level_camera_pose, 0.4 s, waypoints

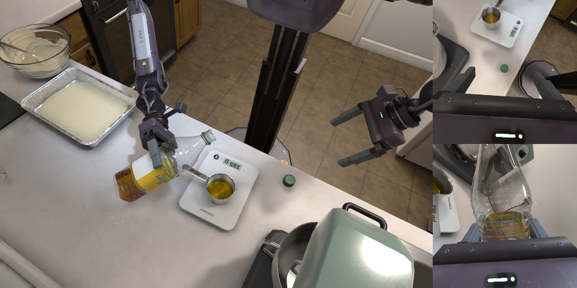R -94 596 341, 30 5 -95, -41 -89 -18, 71. L 322 515 381, -59 81 5, 9 0 100, 110. Camera 750, 4 82 57, 100 -5 0
R477649335530505405459411482071 L581629345441581505509500600110

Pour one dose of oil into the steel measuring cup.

R476648354533507406437428472068
